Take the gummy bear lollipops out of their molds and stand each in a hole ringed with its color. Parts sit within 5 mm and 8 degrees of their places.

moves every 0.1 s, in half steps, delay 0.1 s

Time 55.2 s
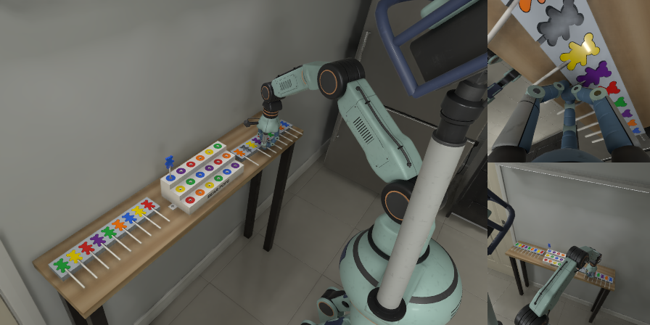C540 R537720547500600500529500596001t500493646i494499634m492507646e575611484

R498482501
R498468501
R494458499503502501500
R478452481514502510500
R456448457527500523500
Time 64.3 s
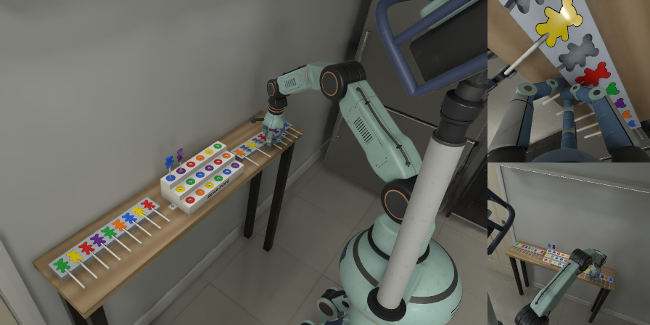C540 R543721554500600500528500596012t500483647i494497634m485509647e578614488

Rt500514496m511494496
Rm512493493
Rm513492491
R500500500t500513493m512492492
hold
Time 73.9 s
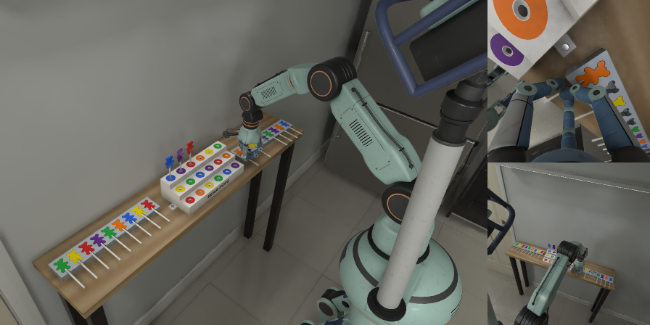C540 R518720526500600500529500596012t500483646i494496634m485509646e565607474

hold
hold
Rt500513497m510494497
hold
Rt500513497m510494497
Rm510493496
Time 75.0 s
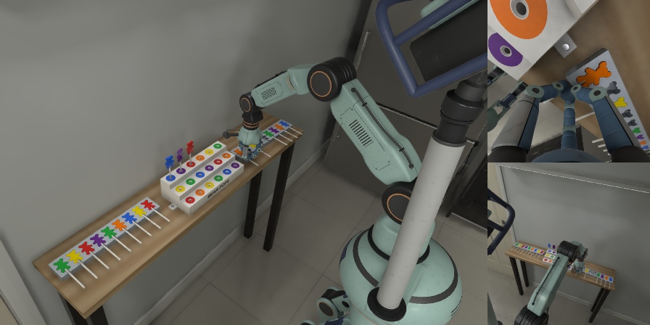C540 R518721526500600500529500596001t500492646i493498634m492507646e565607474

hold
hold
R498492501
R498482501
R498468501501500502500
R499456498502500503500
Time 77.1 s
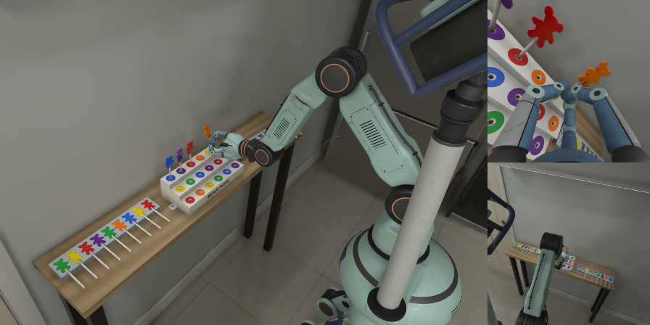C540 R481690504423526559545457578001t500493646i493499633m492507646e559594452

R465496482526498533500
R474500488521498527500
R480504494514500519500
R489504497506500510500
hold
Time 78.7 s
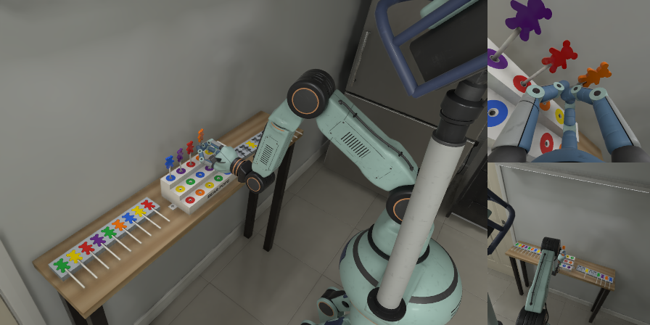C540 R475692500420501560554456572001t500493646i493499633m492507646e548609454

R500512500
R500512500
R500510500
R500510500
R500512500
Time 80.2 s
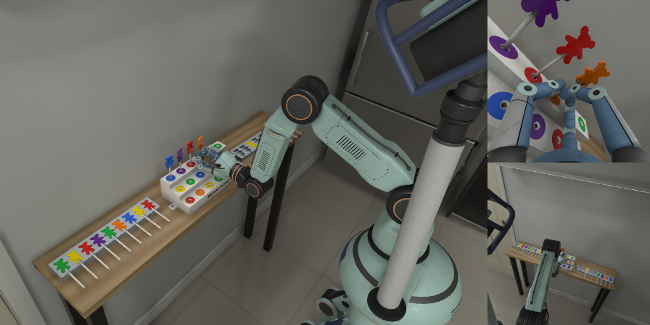C540 R475697500420501560554456572010t500485644i494497634m487510645e546613455

Rm500498502
Rt500501501
hold
Rt500500501
Rm500499500
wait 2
R507498496497500495500
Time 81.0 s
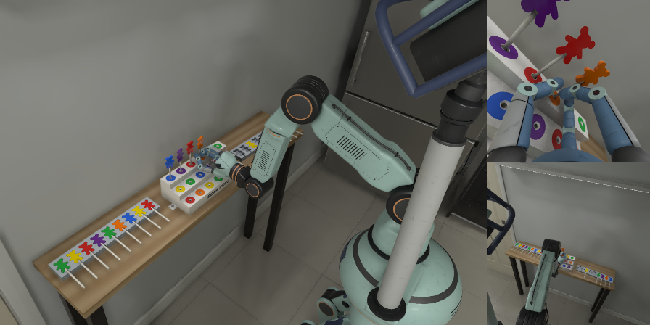C540 R475697500420501560554456572012t500483647i494496634m485509647e546613455

R512496490492500491500
R523490481488500484500
R530486481483500477500
R536488497478500469500
R539494518475502464500
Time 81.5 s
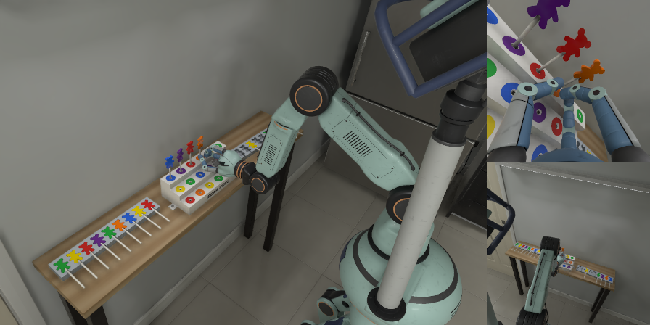C540 R480696497421515559549456576012t500483647i494496634m485509647e551603452

R547502537471504461500
R555506550468504456500
R561508559469506454500
R563512562467506455500
R565518563465506456500
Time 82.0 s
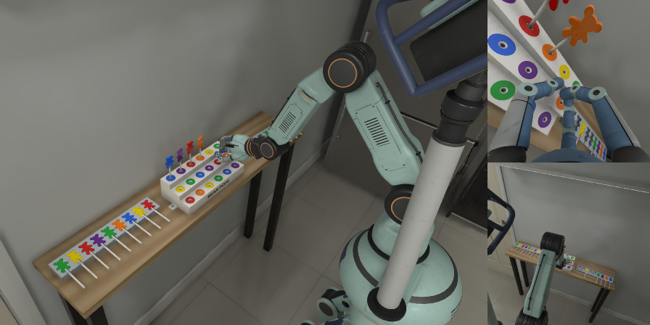C540 R495698509439561551535463586012t500483647i494496634m485508647e571585453

R570522567466508457500
R573526567466508457500
R574528565462506458500
R575532566461506461500
R573534567461506461500
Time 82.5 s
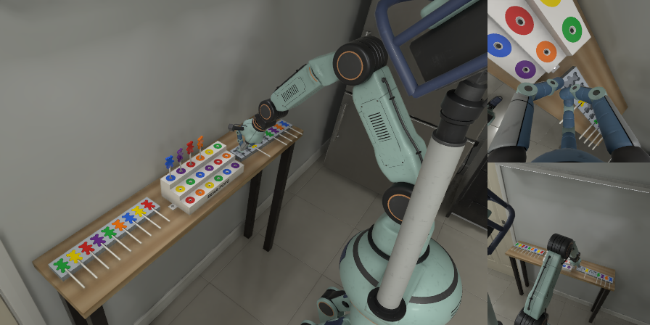C540 R513704524468589531529478593012t500483647i494496634m485508647e575587460

R564534561465506463500
R552532550469504470500
R537532533477504479500
R525528522484502486500
R512518511
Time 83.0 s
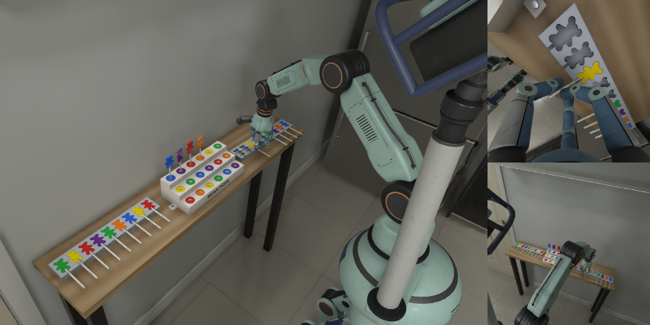C540 R529713539497600503529498596012t500483647i494496634m485508647e573603477

R502506503498500497500
hold
hold
R500514500
R498526501
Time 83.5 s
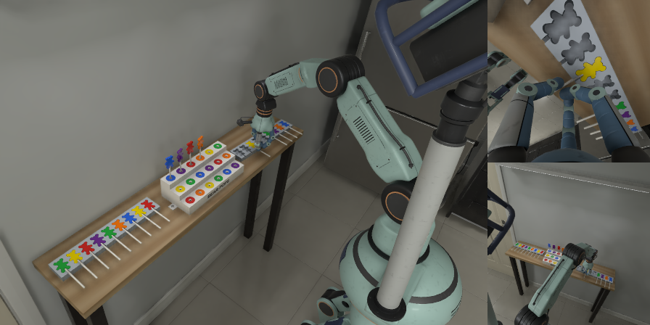C540 R531715540500600500529500596012t500483647i494496634m485508647e572607480

R498526501
R497518499501502502500
R499510498
R502504499500500500500
hold
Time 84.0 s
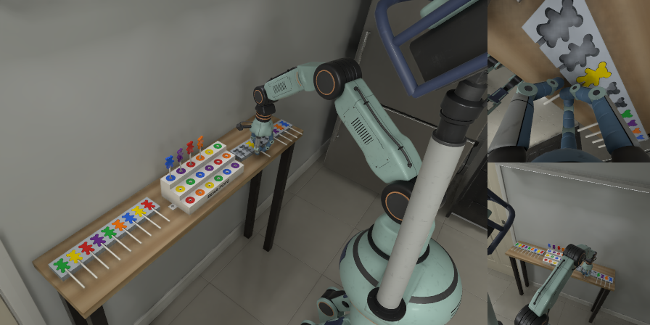C540 R530721540500600500530500595012t500483647i494496634m485508647e571609481

hold
Rt500511499m507496500
Rt500514496m511494496
Rt500514496m512494495
Rm512493493
Rt500510495m513492491
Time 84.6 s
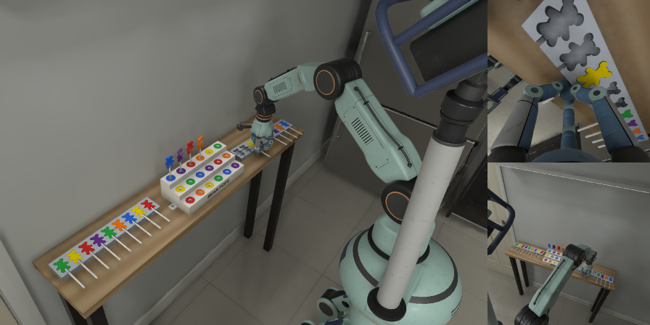C540 R531721540500600500530500596002t500491646i493498634m491506646e571609481

Rt500513493
Rm512491492
Rm511491492
hold
hold
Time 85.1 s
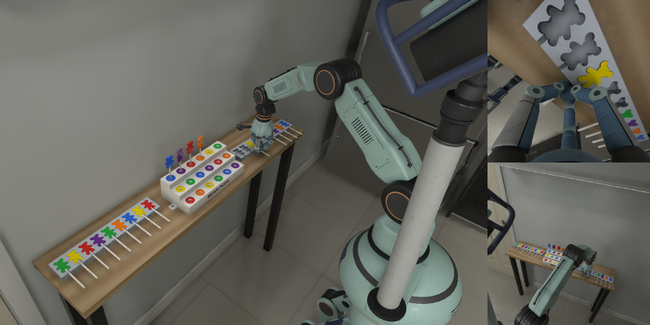C540 R531721540500600500530500596001t500493646i493498633m492507645e571609481

R500492500
R500480500
R500468500
R496456498501500502500
R483448487515498512500
R465448475530498521500
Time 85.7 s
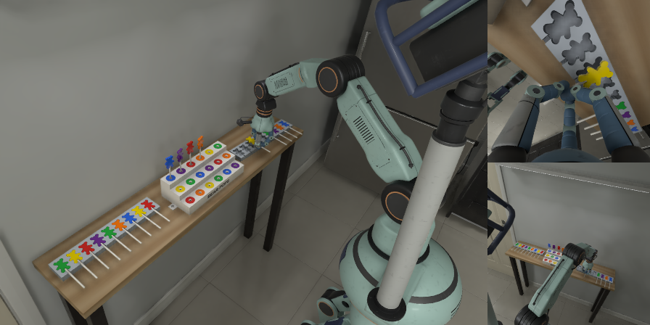C540 R530714540499600500530500596000t500493646i493498633m492507645e572606479

R447452457537494529500
R435462449537492533500
R431468451537492536500
R432470453538492538500
R438472458538494538500
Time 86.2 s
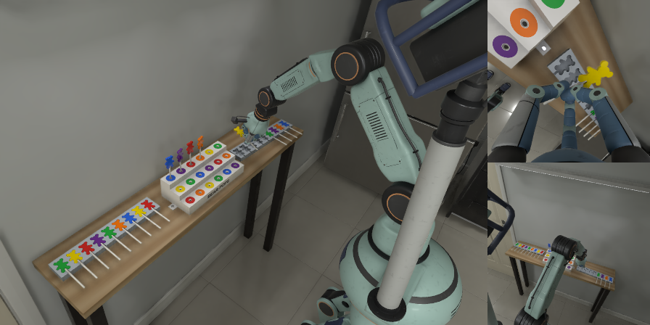C540 R513701529469589533528475593000t500493646i493498633m493507645e576586460

R442474461536494539500
R443476462534494543500
R446478463532494544500
R451480467532494544500
R454480468533494545500
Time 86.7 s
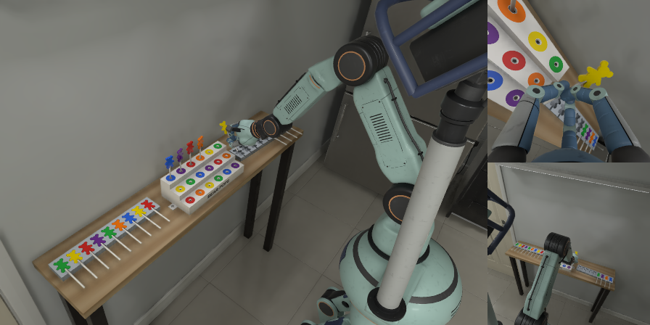C540 R499695520441561553535460585000t500493646i493498633m493507645e573585455

R455482469530494545500
R454486472530494545500
R460490478527496542500
R465496482523496537500
R471500488518496529500
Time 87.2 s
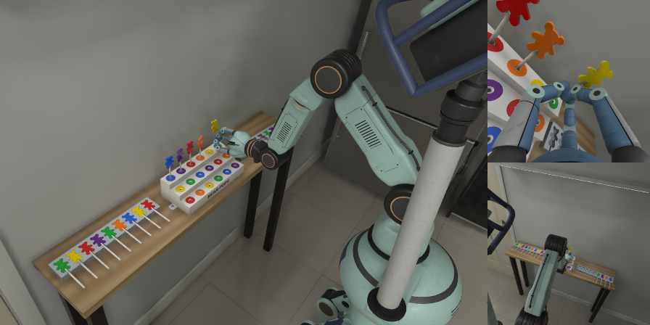C540 R487689512423518561549455575000t500493646i493498633m493507645e560597458

R480504494512496519500
R489504497506498510500
hold
hold
hold
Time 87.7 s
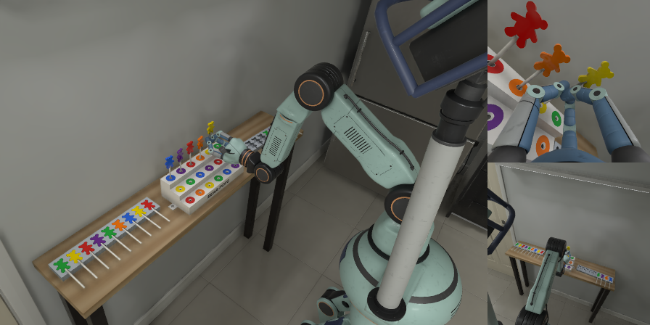C540 R482689510420500560554456572000t500493646i493498633m493507645e554606460

R499502503
R498506504494500499500
R497508502493500497500
R498510501496500498500
R500512500
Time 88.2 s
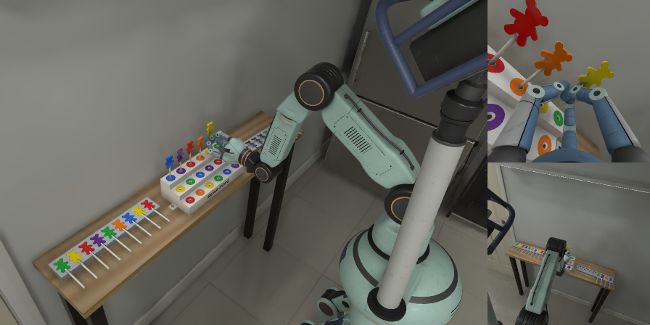C540 R482690511420502560553458573001t500493646i493498633m493507645e554606460

R500512500
R500512500
R500512500
R500512500
R500510500
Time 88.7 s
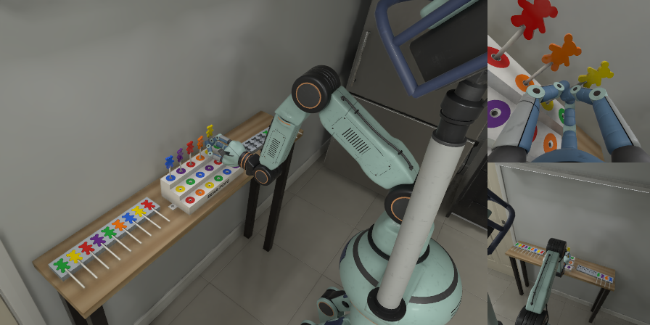C540 R482693511420503560553458573001t500493646i493498633m493507645e553608461

R500512500
R500512500
R500512500
R500510500
hold
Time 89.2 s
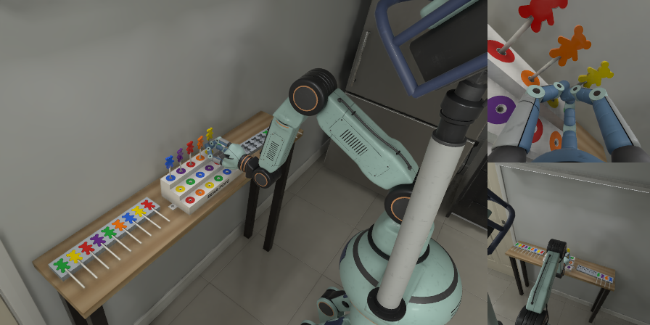C540 R482697511420503560553458573001t500493646i493498633m493507645e551611462

hold
Rt500508495m507493495
Rt500491499m494504499
hold
Rt500491498m494504499
Rt500495501m494503501
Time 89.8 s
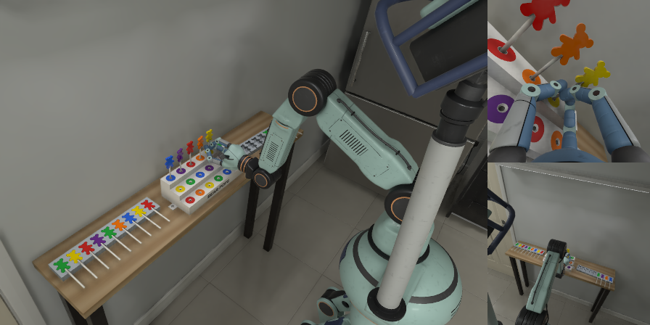C540 R482697511420503560553458573009t500485645i493496633m488509644e551611462

Rt500499501i502500501m498500501
Rt500502502i501500501
Rm501499501
Ri501501501
hold
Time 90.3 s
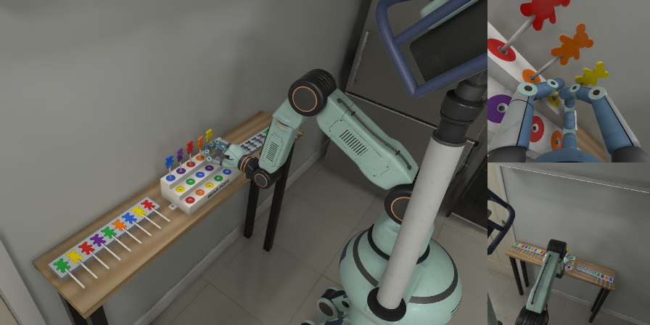C540 R482697511420503560553458573011t500484646i494496634m485510645e551611462

hold
R507498496495500496500i501501501
R512496490492500491500i501501500
R523490483488500484500t500499500
R530488481483502477500i499500499m500499500
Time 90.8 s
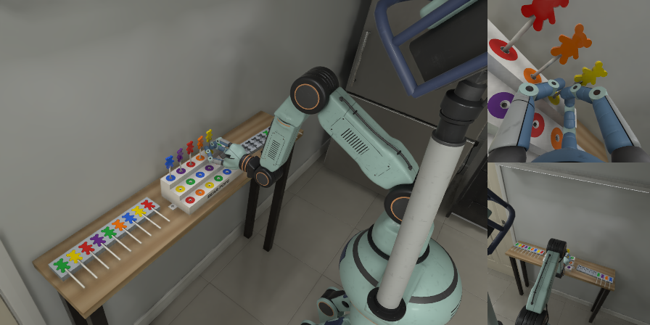C540 R483697510420507560552458575010t500485646i495497634m486510646e553608461

R541490498481504467500
R550498523480506461500t500499501i499499500m499499501
R562508551477508456500t500499500
R570516567476510454500t500499500
R579522578473512453500
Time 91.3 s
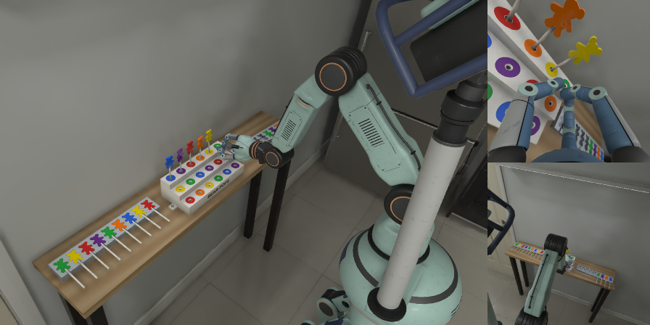C540 R496697513430541559542457580012t500483647i494497634m485509647e566591457

R583526583470512453500
R583528583470512455500
R583530583466510457500
R584530584462510458500
R586526585460508459500
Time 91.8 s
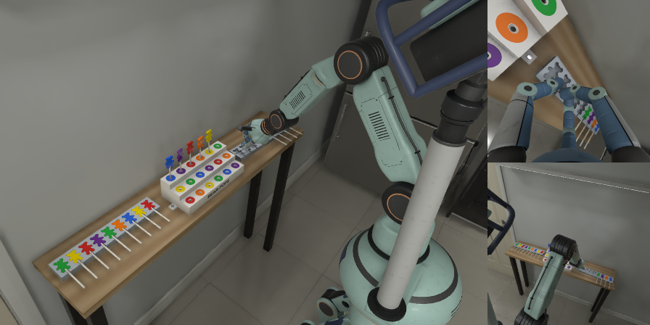C540 R520706537465582546533465588012t500483646i494496634m485509647e578589466

R589524581459506464500
R586522576458506467500
R579522569459504472500
R568520559462502477500
R550520542472502485500
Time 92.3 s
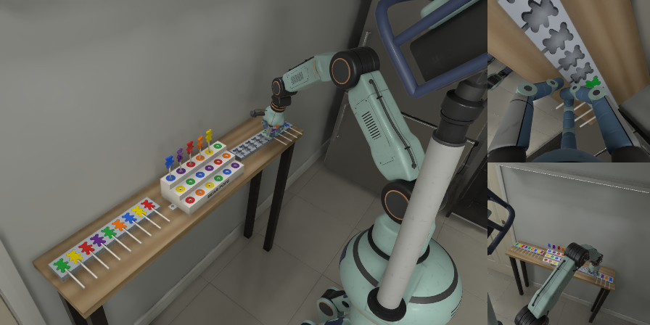C540 R543712557493599512530491595012t500483646i494496634m485509647e581607485

R531522527482500490500
R515514512
hold
hold
hold
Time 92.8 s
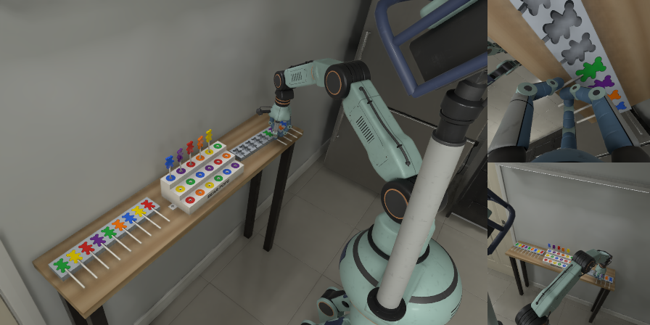C540 R549715561500600500529500596012t500483646i494496634m485509647e582614490

hold
hold
R499514503
R498526504499502498500
R499526503
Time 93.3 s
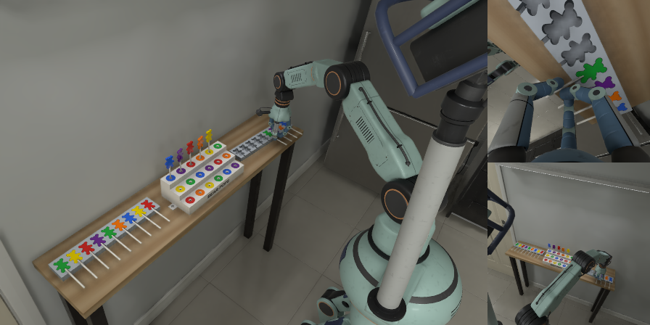C540 R549717562500600500530500595012t500483646i494496634m485509647e581615491

R499518503500500500500
hold
R500502500
hold
hold
R500500500t500511499m506496500
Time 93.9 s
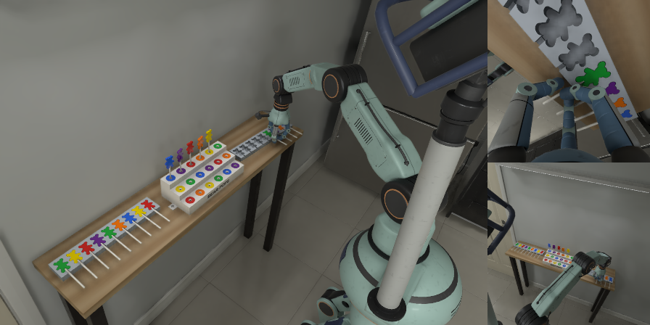C540 R549721562500600500530500595012t500483646i494496634m485509647e581618492

Rt500514497m511494496
Rt500514496m511493495
Rm512493494
Rm512491492
Rt500511494
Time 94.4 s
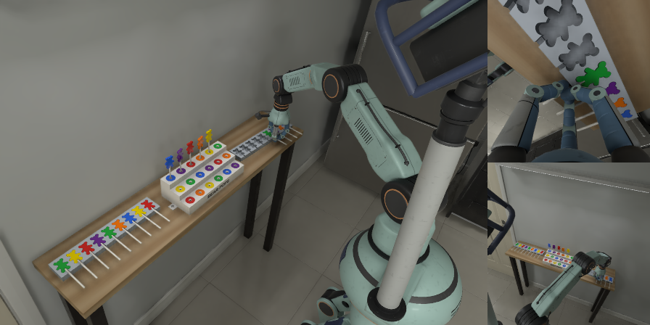C540 R549721562500600500530500595001t500492646i493498634m492506646e581618492

Rt500513493
hold
hold
R498492501
R498482501
R500468500
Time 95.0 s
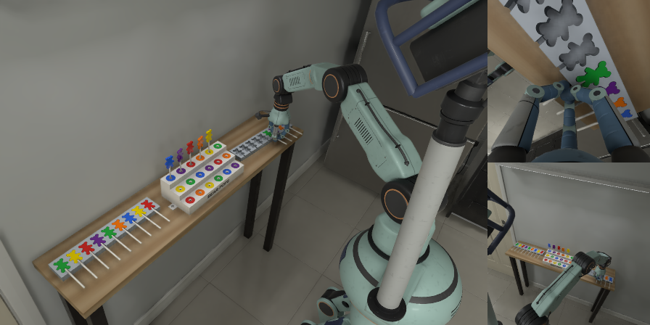C540 R549720562500600500530500595001t500492646i493498633m492506646e581618492

R496458498504500502500
R477450482517500508500
R454446460533498515500
R432454441542494521500
R414464431545490526500
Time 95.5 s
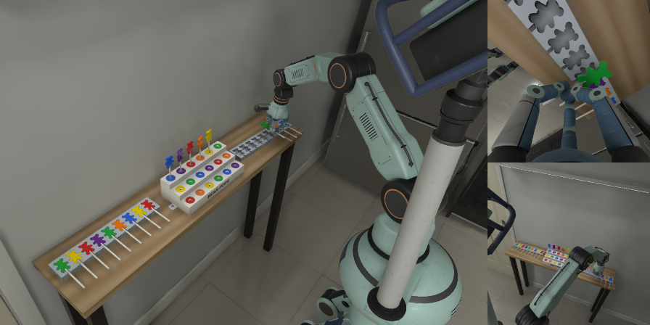C540 R542707557492598517530486595001t500493646i493498633m492507646e581598478

R409470430544490532500
R414474434540490534500
R422474440540492537500
R427474444539492539500
R432476448535492541500
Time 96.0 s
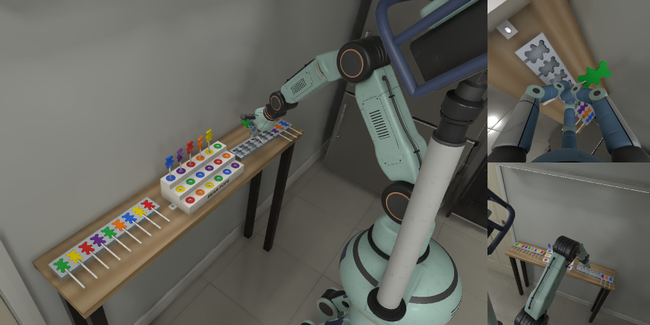C540 R521700541465581547530462587001t500493646i493498633m492507646e579587464

R433478450532490544500
R438478454530490545500
R444478460529490546500
R447480460528490548500
R448484462526490550500
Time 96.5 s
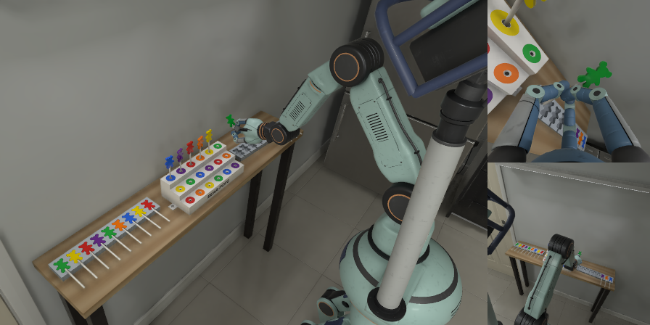C540 R501692527433539563543451576001t500493646i493498633m492507646e570591461

R454490468523490544500
R459494476519490538500
R467498485514492529500
R478504491509496522500
R488504496506498513500
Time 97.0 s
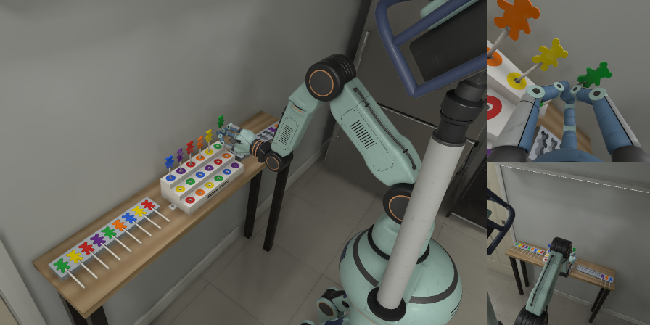C540 R490688520421504561553456572001t500493646i493498633m492507646e559605466

hold
hold
hold
hold
R499504503498500501500
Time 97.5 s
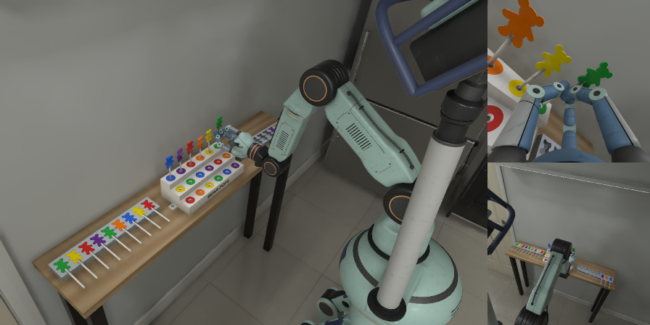C540 R490689520420500560555456572001t500493646i492498633m492507646e558606466

R499508503496500500500
R501510502
R501512502
R500512500
R500512500
